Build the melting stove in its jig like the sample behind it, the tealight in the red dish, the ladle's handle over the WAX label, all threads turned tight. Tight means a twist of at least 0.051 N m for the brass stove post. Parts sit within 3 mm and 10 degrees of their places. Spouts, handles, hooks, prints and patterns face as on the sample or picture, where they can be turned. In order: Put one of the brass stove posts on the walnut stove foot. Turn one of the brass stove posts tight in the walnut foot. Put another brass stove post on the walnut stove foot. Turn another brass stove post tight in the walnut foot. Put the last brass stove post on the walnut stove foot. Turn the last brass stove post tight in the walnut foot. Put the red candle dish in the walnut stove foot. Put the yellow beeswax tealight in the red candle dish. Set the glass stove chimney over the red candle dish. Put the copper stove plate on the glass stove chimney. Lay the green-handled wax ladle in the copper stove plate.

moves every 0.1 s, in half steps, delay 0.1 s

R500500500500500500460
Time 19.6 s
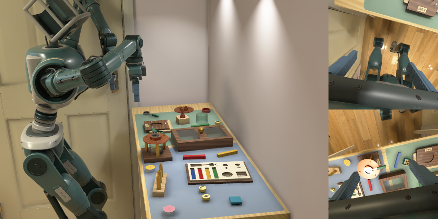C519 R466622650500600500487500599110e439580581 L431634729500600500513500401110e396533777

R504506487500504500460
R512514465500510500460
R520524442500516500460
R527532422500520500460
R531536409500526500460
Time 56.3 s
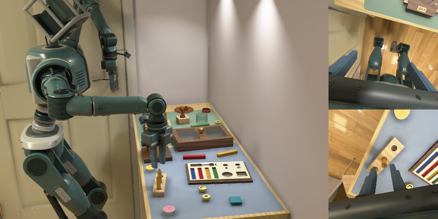C519 R489661569500600499566501575029e414601563 L431634729500600500513500401110e396533777

R502546502502502500500
R498538500e505500503
R498526500e502498502
R500514500e500500502
Re500502500
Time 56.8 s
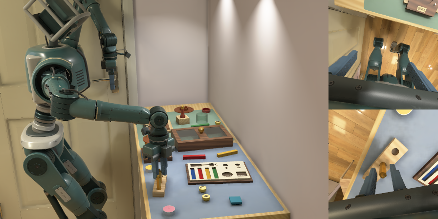C519 R490671569500600500567500574029e415601563 L431634729500600500513500401110e397532777

hold
R500498500500500500495
hold
R500500500500500500495
hold
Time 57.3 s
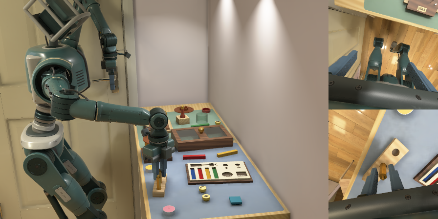C519 R490671569500600500567500574021e415601563 L431634729500600500513500401110e397532777

R500500500500500500495
hold
R500500500500500500495
hold
R500500500500500500496
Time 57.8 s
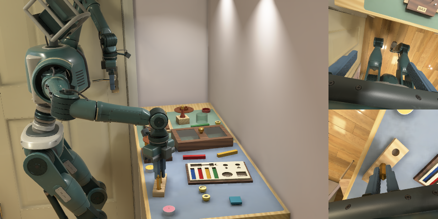C519 R490671569500600500567500574013e415601563 L431634729500600500513500401110e397532777

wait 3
R500474500
R502444500
R500414500
R499398508500498500500
R498404537500482500500
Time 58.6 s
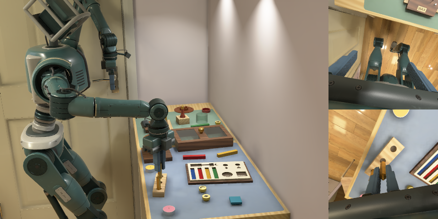C519 R490657569500600500567500575013e414599562 L431634729500600500513500401110e397532777

R496420572500464502500
R493454601500458502500e518484509
R490484617500456500500e520484509
R488498626500456500500e531488513
R488502626500456502500e538482518
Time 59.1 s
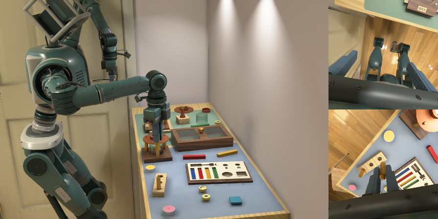C519 R488643593500600499538501593013e419596565 L431634729500600500512500401110e396533777

R490502626502456502500e547480524
R489500624502456500500
R487500624502456500500
R490500626502456502500
R490500626500456502500
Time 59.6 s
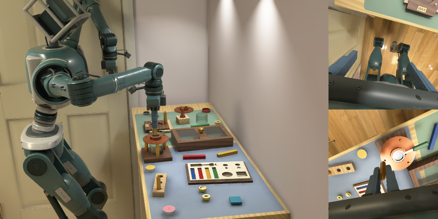C519 R485643627500600499497501600013e434591574 L431634729500600500512500401110e396533777

R490500626500456500500e570478563
R490500626502456500500e570480573
R489500624502456500500e567484582
R491500623502456500500e562486589
R491498623500456500500e557488595
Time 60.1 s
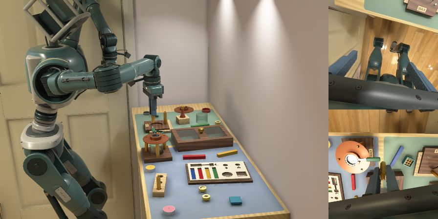C519 R482643661500600499457501590013e453586595 L431634729500600500513500401110e396533777

R491500623500458500500e550490601
R490500626502456500500
R490498626502456500500
R491500623500456500500
R491510619500458500500
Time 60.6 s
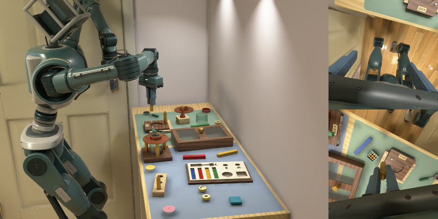C519 R479643695499600498424501565013e464585625 L431634729500600500512500401110e396533777

R493522609502460500500
R495546576502468500500
R497568541502478498500e503530542
R498572514502488498500
R501560504
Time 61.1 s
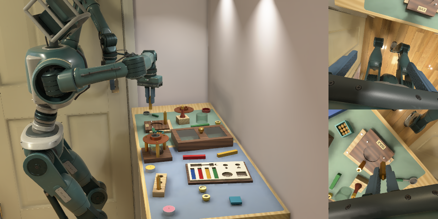C519 R477655716500600498408501540013e466592643 L431634729500600500512500401110e396533777

R502542500
R502530498
R500516498
hold
hold
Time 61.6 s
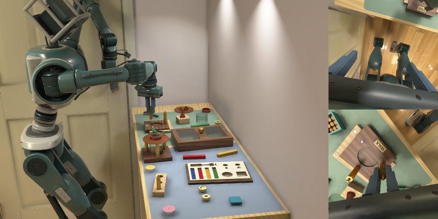C519 R477664716500600499408501539013e466596643 L431634729500600500513500401110e396533777

R500502500500494500500
R502508500500490500500
R502510500500488500500
R500510500502488500500
R500510500502492500500
